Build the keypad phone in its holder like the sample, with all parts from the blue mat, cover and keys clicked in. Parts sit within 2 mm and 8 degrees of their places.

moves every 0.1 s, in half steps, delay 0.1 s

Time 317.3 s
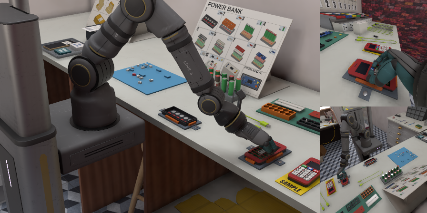C526 R572654504549580536559500419004t514525591i515548592m506536558e486556518

Rt500497500i499503500
R502500502t500498500i499505500m500500502
Rt500501500
Rm500500504
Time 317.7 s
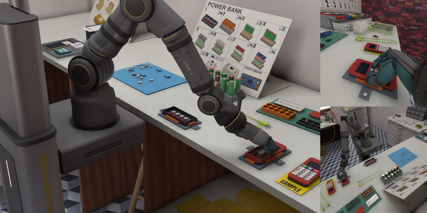C526 R572654504549580536559500419009t514523591i515552592m506536559e486556518

hold
R500498500
R500498500495502507500
R500498500487502518500
R502498502479504527500
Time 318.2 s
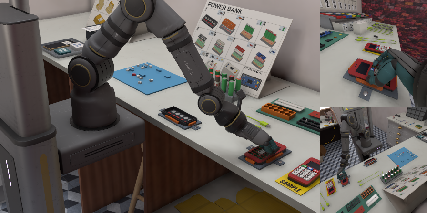C526 R572654504548580536559500419008t514524591i515554592m506536562e486556518

R502498502476504534500
R503496505476504536500
R503496505473504538500
R505492505477504531500
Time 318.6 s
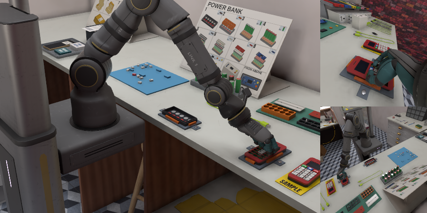C526 R571655504535590525557501418008t515525590i515554592m506536562e489555531

R505490505
R506492503490502509500
hold
R500500500t501505500i501494500
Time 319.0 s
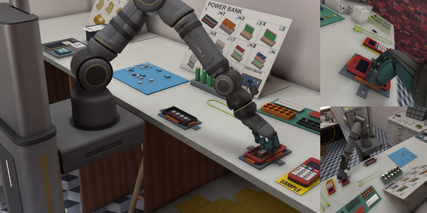C526 R572654504523596516556500417008t514525591i515554592m506536562e492559547

hold
Rt500504500i501494500
Ri501494500
Rt500502500i501494499
